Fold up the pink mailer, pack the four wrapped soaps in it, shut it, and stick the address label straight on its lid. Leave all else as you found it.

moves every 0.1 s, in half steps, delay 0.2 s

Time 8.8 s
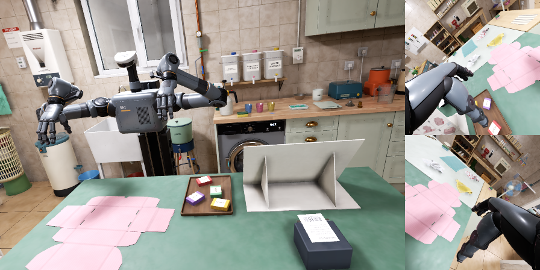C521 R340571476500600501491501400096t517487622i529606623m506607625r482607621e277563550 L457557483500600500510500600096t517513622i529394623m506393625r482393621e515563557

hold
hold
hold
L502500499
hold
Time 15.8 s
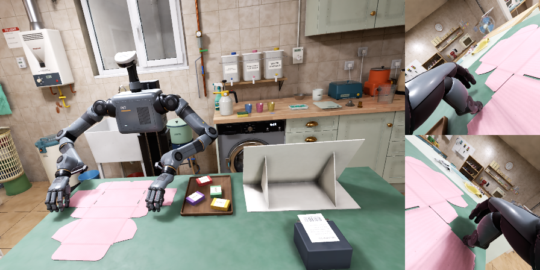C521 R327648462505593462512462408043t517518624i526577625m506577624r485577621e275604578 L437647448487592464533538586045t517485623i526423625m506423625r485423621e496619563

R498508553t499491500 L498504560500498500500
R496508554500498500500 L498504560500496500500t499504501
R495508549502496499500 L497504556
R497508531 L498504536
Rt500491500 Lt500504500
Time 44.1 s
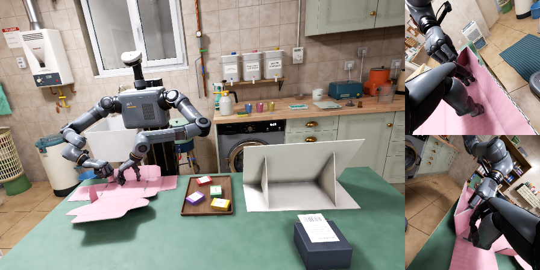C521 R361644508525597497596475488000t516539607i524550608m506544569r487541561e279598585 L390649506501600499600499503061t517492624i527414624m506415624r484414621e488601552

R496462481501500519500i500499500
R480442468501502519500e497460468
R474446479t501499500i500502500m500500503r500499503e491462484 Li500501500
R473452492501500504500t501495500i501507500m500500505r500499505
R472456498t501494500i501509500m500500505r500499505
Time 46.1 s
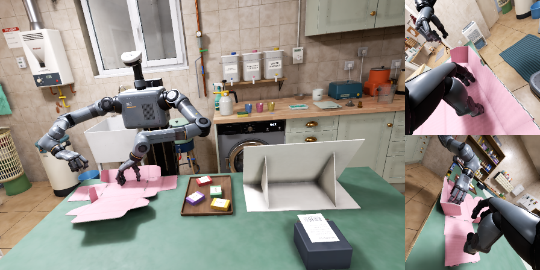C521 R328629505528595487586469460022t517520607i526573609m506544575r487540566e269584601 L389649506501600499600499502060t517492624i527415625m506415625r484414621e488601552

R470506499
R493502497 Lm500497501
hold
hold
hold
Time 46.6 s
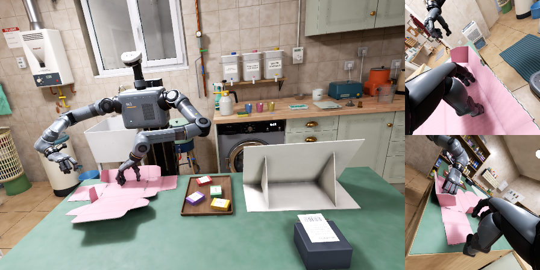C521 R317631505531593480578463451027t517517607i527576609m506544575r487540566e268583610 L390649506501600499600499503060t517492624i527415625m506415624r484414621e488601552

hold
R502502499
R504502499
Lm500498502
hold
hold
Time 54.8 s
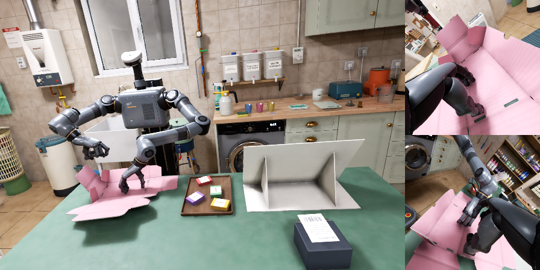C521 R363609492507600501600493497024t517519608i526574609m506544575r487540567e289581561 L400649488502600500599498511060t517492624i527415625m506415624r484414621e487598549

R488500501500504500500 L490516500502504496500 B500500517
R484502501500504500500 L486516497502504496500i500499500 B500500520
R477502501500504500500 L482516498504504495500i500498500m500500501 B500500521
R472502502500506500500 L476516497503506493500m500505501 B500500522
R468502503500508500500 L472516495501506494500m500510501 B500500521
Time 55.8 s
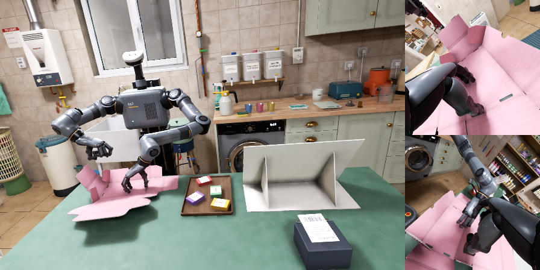C521 R367609491507600500600493501024t517519608i526574609m506544575r487540567e289580557 L404648489501600499599499513064t517492624i527416625m506408625r484414621e487599555

R482500503500504500500 L487514499m500512499
R487500502500504500500 L491514501504502495500
R491502501 L494514502502502496500
R493502500 L494514502i500498501m500496501
Li500496501m500492501
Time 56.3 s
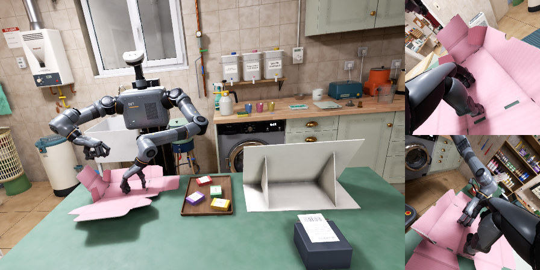C521 R364609492507600500600493498024t517519608i526574609m506544575r487540567e286579559 L401649488502600500599498512055t517492624i527417624m506423624r484414621e484599554

R496502498 L497514502m500492501
L497514502502502496500i501494500m500493500
Li501492500m500495500
R499500498 Lm500495500
R499500498 Li501491500
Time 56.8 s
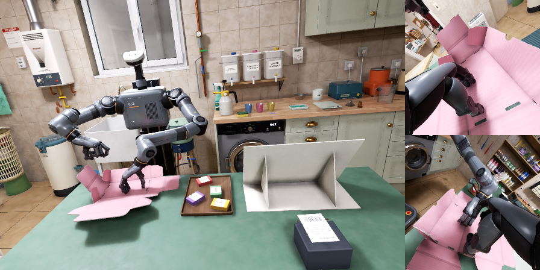C521 R363609492507600500600493498024t517519608i526574609m506544575r487540567e286579560 L401649488502600500599498511057t517492624i527420625m506417624r484414621e483599553

R515518497501498504500t500498500i500502500 L504482499502500499500i501490500m500496501 B500500500
R544550496500492510500 L513446498501502497500i501489500
R554578497499492513500 L526418492i500499500m500501500r500501500
R542590498 L539414493i500504500m500503500
R524598500498498501500 L550430488500496507500t500497500i499505500m500505500r500503500
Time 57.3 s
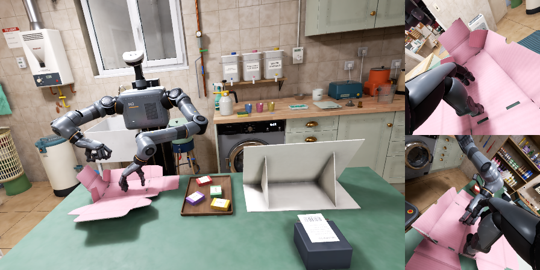C521 R367614491503600501600497500026t517517608i527575609m506544575r487540567e289581557 L401643488502600500599498510064t517492624i527410625m506412625r484414621e485597553

R513600501 L557464477498492518500i500505500m500504500
R507600500 L563488471495490525500t500496500i499505500m500505500r500505500
R504596499e509530506 L566498469495488528500t500497500i499505500
R500586500 L567498466495488528500t500497500i500505500m500505500r500505500
R497570499 L563498468497488527500t500497500i500505500
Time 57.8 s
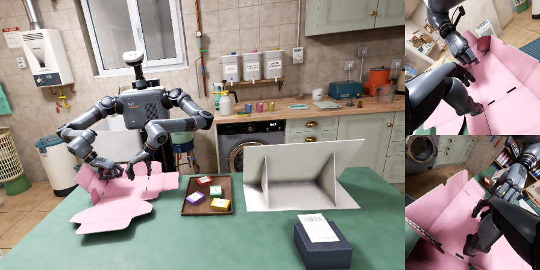C521 R374640491500600501600500502027t517517608i527576609m506544575r487540567e294592556 L415629483491600498598509515056t517489624i527416625m506417625r484418621e493594557

R498548501 L552510469490492524500t500496500m500503500
R498522501 L530534470479500519500
L512554468470504513500t501484498i499508499m500505499
R498510501501500502500i500501501 L505564465467506508500t500498500i500502500m500501500
L501550473475504505500t499502500i500499500m500499500
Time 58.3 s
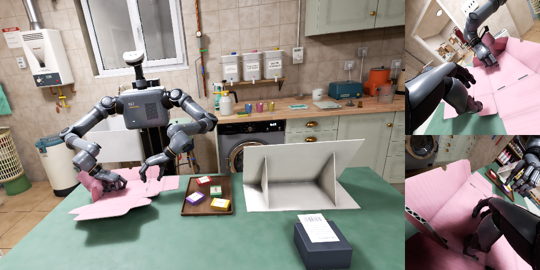C521 R374654491501600500600499502026t517517607i527575608m506544575r487540567e296597556 L429631474468594487592534519045t517484624i526422625m506423625r485422621e498600564

L500524486487502502500
R498510501i500501502
L500500500t500501500
hold
Ri500502502 Lt500501500i500499501m500501500
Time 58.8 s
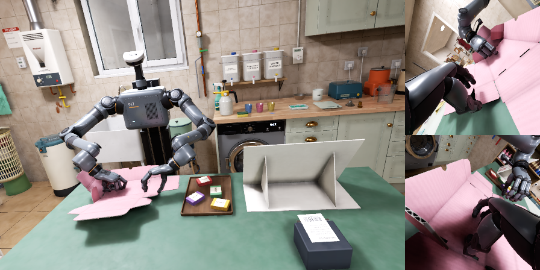C521 R374654491500600500600500502026t517517607i527575608m506544575r487540567e296597556 L429640468463589471591541510044t517483624i526423624m506423625r485422621e494607566

Rt500499501 Lt500507501i501492502m500509497r501506498
Lt500518501i502482502m500525480r502522488
Lt500525499i502479500m500532460r502534468
Ri500502503 Lt501523497i502480497m500522460r502530453
Ri500503503 Li501489497m500509471r501517462
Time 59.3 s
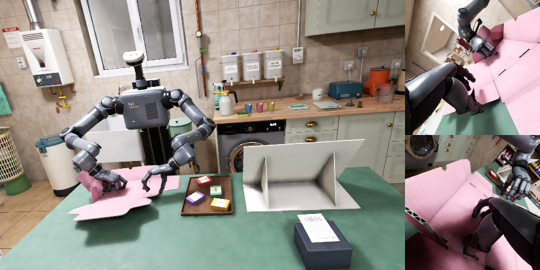C521 R374654491500600500600500502026t517517607i527575608m506544575r487540567e296597556 L429640469464589471591541510056t516499625i528406627m506447605r486444609e494607566

Lt500506498m500501488
Lm500501494r500501493
Lr500499495
Ri500504503
hold
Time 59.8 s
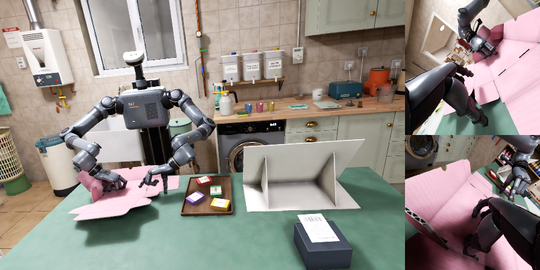C521 R374654491501600500600499502026t517516607i527575609m506544575r487540567e296597556 L429640469464589471591540510070t517512622i529395624m506456576r487461569e494607566

Rt501500501
hold
Ri501505503
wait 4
Ri500505503
hold
Rt500499501i500506503
hold
Lt500496501i500501500
L501504497t500494502i499505501
Rt501498500 L501506494i500504501
L501508494t500496501i499506501
L501510494498500501500t500488502i499510502m500500498r500500499
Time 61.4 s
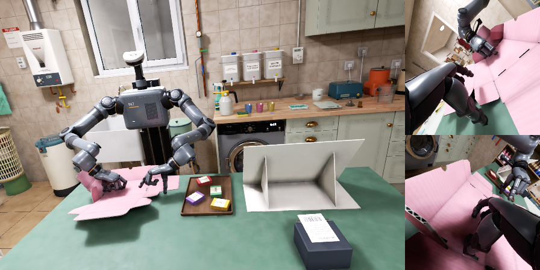C521 R374654491501600500600499502026t517517608i527576609m506544575r487540567e296597556 L429641468464589471591540510065t517509623i529398624m506456575r487460567e494607566

Rt500499500 L501510494t500497500i500503500m500500499
Ri501506502 L501510494t500497500i500502500
L501508494t500489501i499512501m500500499r500500498
Rt499500500 L501508494t500500499i500501500m500500501r500500501
Ri500506503 L501510494t500499499i500502499r500500501
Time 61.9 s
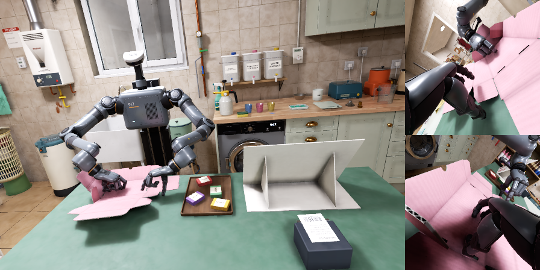C521 R374654491501600500600499502027t518516608i527576609m506544575r487540567e296597557 L429643467463588471591541510055t517502624i528405625m506456574r487460566e493607565

L501510494t500502499e499496496
L501508494t500497497i500501499
L501510494498500501500t500495495i500504496
L501512494t500495493i500506494
L501510494t500496493i500505493
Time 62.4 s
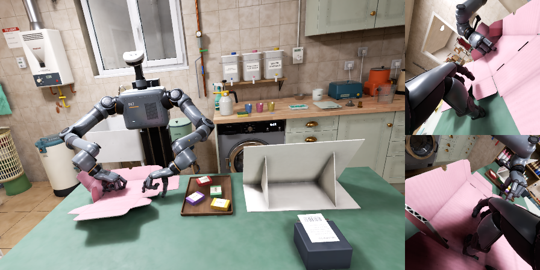C521 R374654491501600500600499502027t518516607i527576609m506544575r487540567e296597557 L430644466463588471591541510048t517497623i528409625m506456575r487460567e492607564

Rt499500501 L501508494t500496493i500504493
L501510494t500494497i500505498
Ri501506503 L501510494t500488499i499512498m500500498r500500498
L501510494t500498496i500502496m500499500r500501500
L501510494t500499494i500501493m500500501r500500501
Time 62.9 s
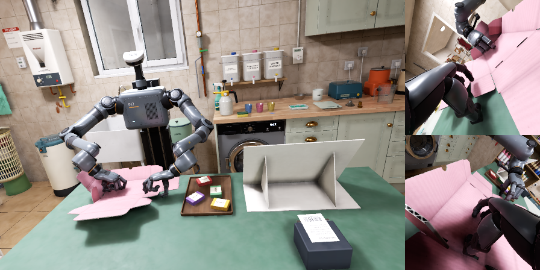C521 R374654491501600500600499502027t518517608i527576609m506544575r487540567e296597557 L430647465463588470590542509034t517488614i527419616m506456575r487460567e490608564

L501510494i500498494m500500501r500500501
L493506493499500498500t500500498i500501498
L478504493t501493499i500507498m500500498r500500498
L467502494t501485497i499514495m500500497r500500497
L464500493t502478494i499520491m500500497r500500497
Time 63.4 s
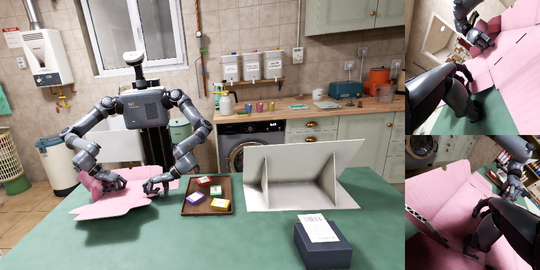C521 R374654491501600500600499502027t518517608i527576609m506544575r487540567e296597557 L429649464463588469591541509029t517485608i527423610m506456575r487460567e488608563

Rt498500500 L477490501t499504500i500495501m500500501r500500501
L496476515501498497500t499512502
L494466526502498492500t499516502
Rt499499500 L485460527503496486500t500511500m500500501r500500501
Rt500499500 L470460523504496485500e524472500
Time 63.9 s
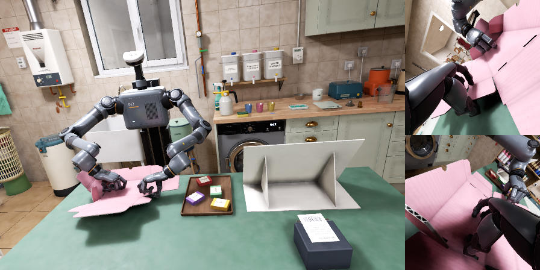C521 R374654491501600500600499502027t517517608i527576609m506544575r487540567e296597557 L423647465464588470591540509019t517478607i526429608m506456574r487460566e489608563

L456466518504496485500
L464478511502496489500
Rt501500500 L482492505501498494500t501500499
Lt501499499
Ri500505504 Lt501498498
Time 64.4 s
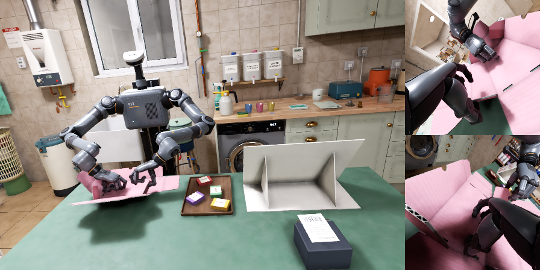C521 R374654491501600500600499502027t516516607i527576609m506544575r487540567e296597557 L415637471477593471595527514031t517488609i527424609m506456575r487460566e493603562

Lt501498498
Lt501498498
hold
L499500496t500499499
hold
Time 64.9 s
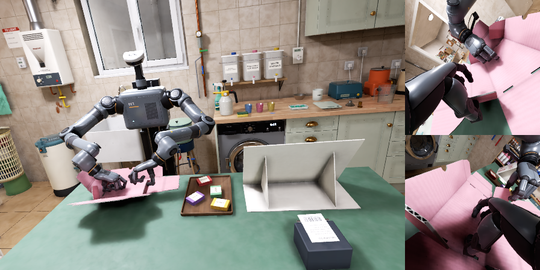C521 R374654491501600500600499502027t517516607i527576609m506544575r487540567e296597557 L415637471477593471595527514028t518485608i527424609m506456575r487460566e493603562

hold
Ri500507503 L494502499
L475502503
L452506504
L442518501t500500499
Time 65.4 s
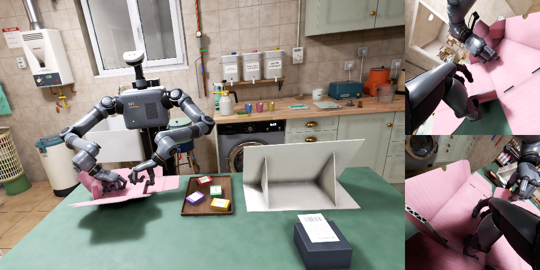C521 R374654491501600500600499502027t517516607i527576609m506544575r487540567e296597557 L414637471477593471595527514027t518483607i527424609m506456575r487460566e492603562

L444528497
L453540491
L466538487
L501498497t499501500
L534454513
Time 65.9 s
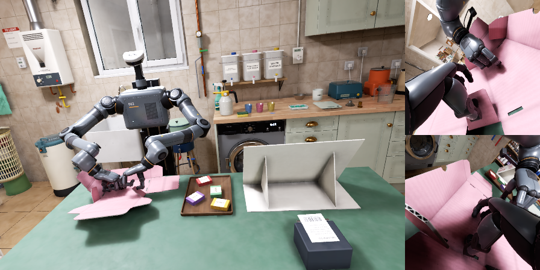C521 R374654491501600500600499502027t517516607i527576609m506544575r487540567e296597557 L401643471478593471595527514026t517483607i527424609m506456575r487460566e485606559

L555440520503498501500
L560446520507498500500t500499501i500502500
L551452514518494497500t501496500i500504499m500500499
R500508500 L540456509531488496500t501490499i499509497m500500497r500500497
R501486502 L536458509535486495500t501497500i500503500m500500501r500500501e515460487
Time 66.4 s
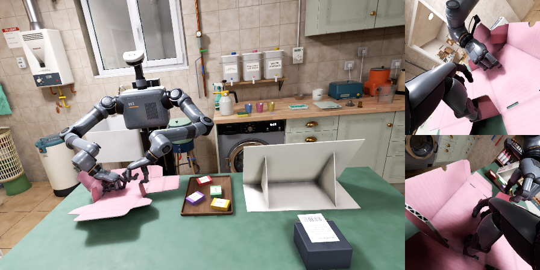C521 R374654491501600500600499502027t517516607i527576609m506544575r487540567e296597557 L409634474478594472595527515027t517483607i527424609m506456575r487460566e493603562

R504464509 L533462516531488496500t500495499i499505499m500500499r500500499e517464493
R518460534i500500499 L525476536519494496500t500503501i500500502m500500502r500500502e524480510
R530474562i499495497 L515488557506500498500t500499501i500503501e532494529
R535486575 L511496568501504497500t500499501
R533492572i499496498 L509498566501506497500t500496500i500504500
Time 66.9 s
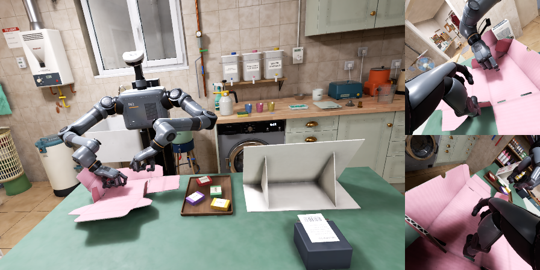C521 R377649495500600500600500502030t517516607i527581611m506544575r487540567e293595558 L419624482483598495594517530017t518477607i526431608m506456574r487460566e500595563

R521516551 L512500562t500496500
R506538530i500499500 L512500562502504499500t500496500i500505500
R500546514 L510500564502506499500
R499542506 L510500564t500497500i500505500
R498526501 L509506566502502499500
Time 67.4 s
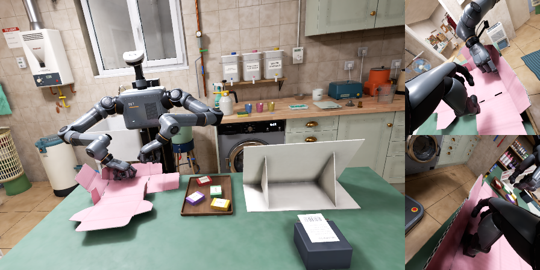C521 R382652510500600500600500502027t517516607i527576609m506544575r487540567e291598563 L422623500485599495595515526010t518473608i525436609m506456575r487460567e510594575

L510516571502502499500t500495500i500505500
L510524571t500498500
L508528572t500498500i500505500
L507526573t500497500i500505500e528478561
Rt500500501i500501502 L506524569t500496500i500505500e524472556
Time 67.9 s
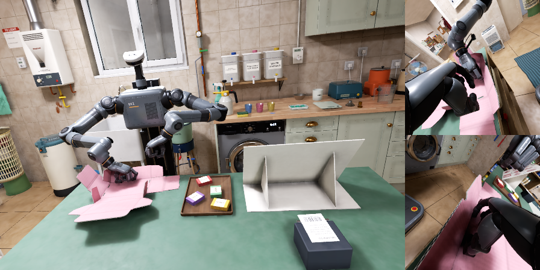C521 R382654510500600500600500502027t517517607i527576608m506544575r487540567e291598563 L425627519486599496596515524002t518468608i525443609m506456575r487460567e518591590

L505516543t500496500i500505500
Lt500495500
Lt500495500
Ri500501503 Lt500495499
Lt500495499
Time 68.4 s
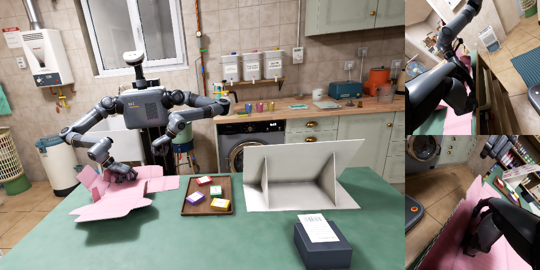C521 R382654510500600500600500502027t517517607i527576608m506544575r487540567e291598563 L426631531486599496596514524000t518463608i524449609m506456575r487460567e521587598

Lt500498498i500503498m500500498r500500498
Lt500498498m500500497r500500497
hold
Lm500500497r500500497
Ri500502503 Lm500500497
Lr500499498
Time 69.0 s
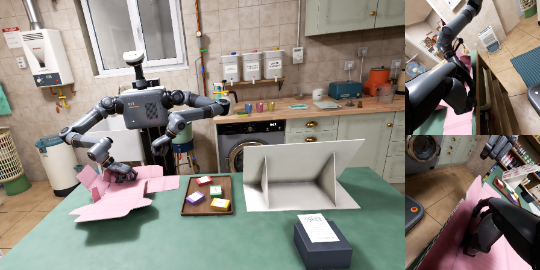C521 R383654510501600500600499502026t517517607i527575608m506544575r487540567e291598563 L426631531486599496596514524000t517461607i524450609m506456570r487460563e521587598

Lm500500498
Rt500499501 L502514499r500499499
Ri500503503 L503538501
L504556502
L502560503503500501500
L502546492
Rt500500502 L502520467500500500500
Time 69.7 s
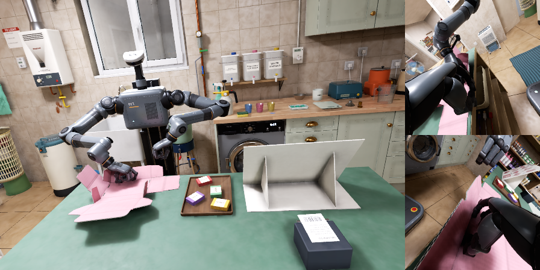C521 R383654510501600500600499502026t517516607i527575609m506544575r487540567e291598563 L427640532486599497596514524000t517461607i524450609m506456569r487459562e520591599

Ri500504504 L503502452
L504496446i500501499
Ri500505503 L504496446
L505500443t500498499
L507508439
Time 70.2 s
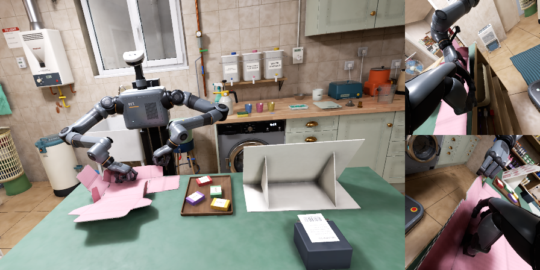C521 R383654510501600500600499502026t518517608i527575609m506544575r487540567e291598563 L428642523485599497596515524000t517461607i524451608m506456569r487459562e517595592

L506516438
Rt498499500 L500506451
Ri500505502 L501506477
hold
Ri500505502
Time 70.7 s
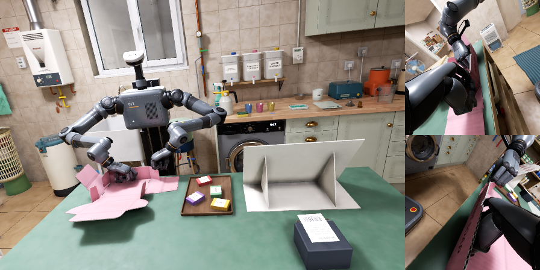C521 R382654509501600501600499501026t518517608i527576609m506544575r487540567e291598563 L428641511485599497596515523000t516461607i524450608m506456569r487459562e513598585

hold
Rt498498501 L494506485501500497500
L483506465501506497500
L472502466503508501500t501499499
Ri500505503 L463496485501504504500
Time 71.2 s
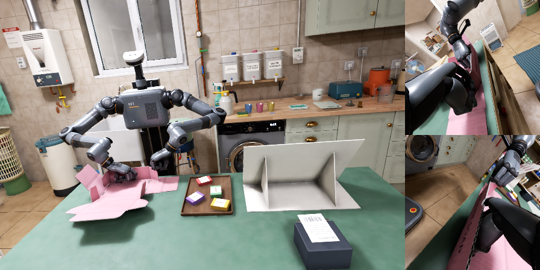C521 R382654509501600501600499500026t518517607i527576609m506544575r487540567e291598563 L427641509485599496596515522000t516461607i524451608m506456569r487459562e511599582

Rt498498501 L459492507498502508500
L458494520498500511500
L456504521497500514500
L454518515498500511500
Rt499498501 L456524511499500506500
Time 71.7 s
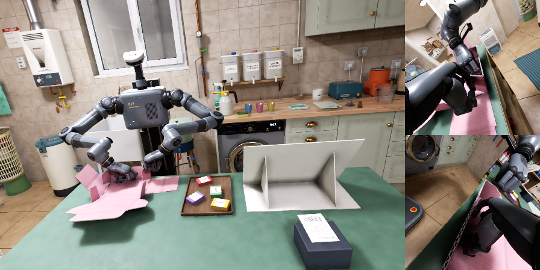C521 R383654510501600500600499501027t517517607i527576609m506544575r487540567e291598563 L417640508478598496596522518000t517462607i524450608m506456569r487459562e507603580

L461526515500500500500
L478504508502500492500
L505464487503500483500
Rt500498501 L523440477505500482500
L526442485502500489500t501500500i500497500m500500503r500501502
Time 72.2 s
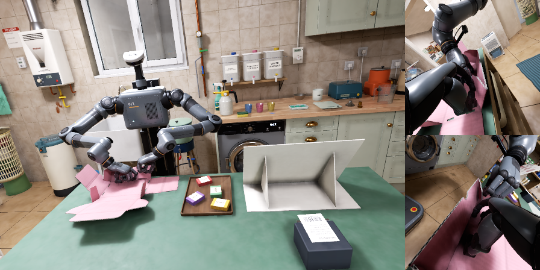C521 R383654510501600500600499502027t516516607i527576609m506544575r487540567e291598563 L408643512479598497596521518000t517462607i524450608m506456569r487459562e504604576

L527452496501500494500t500504501i501492501m500500505r500501504
L529458500t500505501i501491501m500500506r500501505
Ri500506504 L529464500500498500500
L529472497499496503500t500504500i500495500
Rt501499501 L532484493501494504500t500504500i500496500
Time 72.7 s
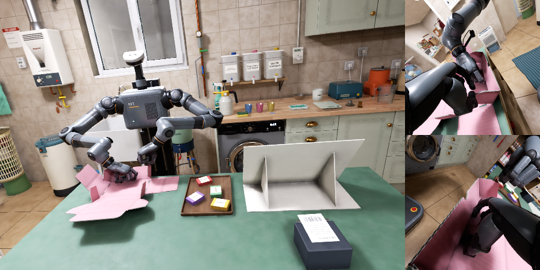C521 R383654510501600500600499502027t517516608i527576609m506544575r487540567e291598563 L415630509486599498597514519000t517464608i525444609m506456573r487460565e507598574

L534496489499492506500t500505500i500496500
L537502487499490506500i500497500
L538504488499488506500t500505500i500496500
L537504487499488506500i500496500
L537504487499488506500t500505500i500495500
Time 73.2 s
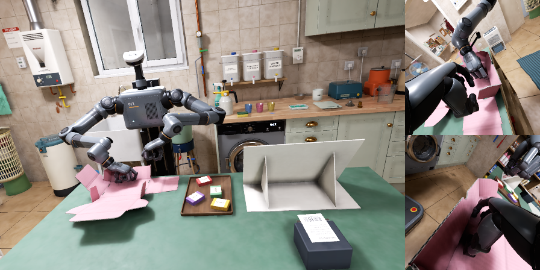C521 R383654510501600500600499502027t517516608i527576609m506544575r487540567e291598563 L425625507482598495595519526008t517471608i525437609m506456575r487460567e513595582

L541504489498486508500t500504500i500496500e518488534
Rt501499501 L549506493497484509500t500505500i500495500
L560510500495480511500t500504500i500496500
L572514506494476512500t500504500i500496500
L580516510494474512500t500504500i500496500
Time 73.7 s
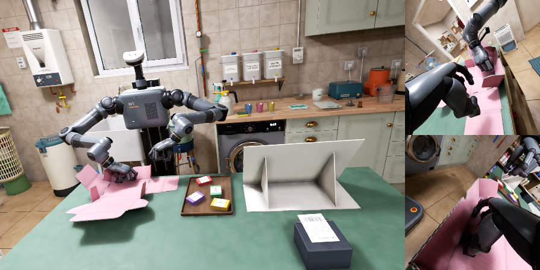C521 R383654510501600500600499502027t517516608i527576609m506544575r487540567e291598563 L434626505476597491590525536017t517477608i526431609m506456575r487460567e517593590

L583516511494472512500t500504500i500496500
Rt502499501 L562512508495478511500
L528506502
R497520502 L506504498500496500500
L499502496
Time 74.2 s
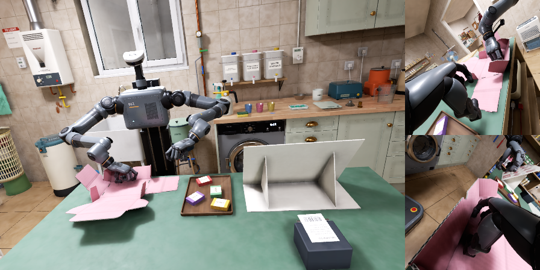C521 R383654510501600500600499502027t517516608i527576609m506544575r487540567e291598563 L454629507469593479576537553025t517482608i527425609m506456575r487460567e522589610

hold
hold
R496490488499502503500
R494464470499504503500
R496450437499506503500t499500500i500502500
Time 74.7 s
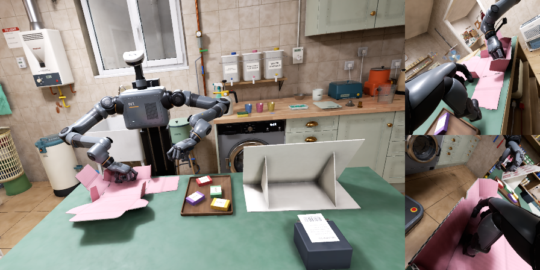C521 R382654510501600500600499502027t518516608i527576609m506544575r487540567e291598563 L455629507469593478575538555026t517483608i527424609m506456575r487460567e522589611

R496454413501508502500t499501499i500496497
R501466402500506500500i500495497
R503478398
R507486398498502501500i500498499
R509494401
